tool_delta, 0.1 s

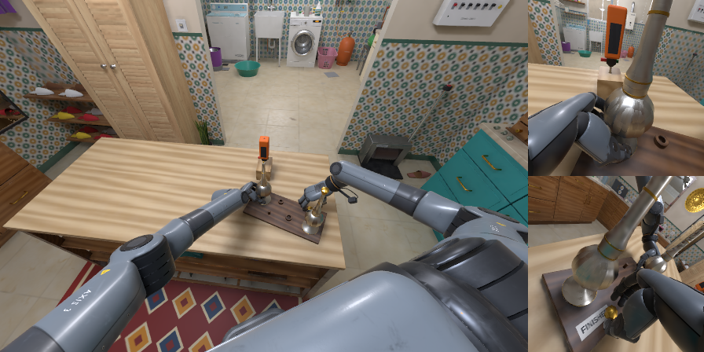R 201 693 428, 0 100 0, -100 0 -3, 33, tips 17 22 123, 26 72 124, 6 71 125, -13 40 66. L -10 712 495, 69 73 0, 8 -7 -99, 24, tips 21 -18 124, 26 -74 125, 6 -44 69, -13 -42 61. Base. Camera 740, 0 75 66, 100 0 0

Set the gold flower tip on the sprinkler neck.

R497501513500500500494t500503500i500496500m500495500r500500500 L489502507499498499485t497491498i500507499m500500500r500500499 B500500500
